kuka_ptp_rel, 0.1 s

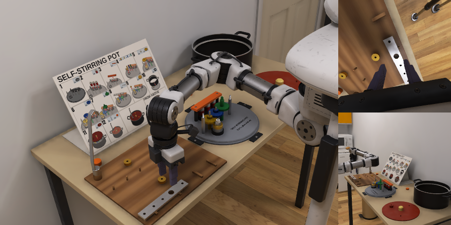R joints 4 97 -80 118 101 -95 29, 475 351 85, 0 0 -100, -100 7 0, 44. Torso joints 540. Base. Camera -193 831 835, 67 -50 -54, -63 -78 -6

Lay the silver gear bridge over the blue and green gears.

PTP_REL {A1 -1.14, A2 -0.49, A3 -0.94, A4 -0.54, A5 -0.93, A6 0.71, A7 -2.46}
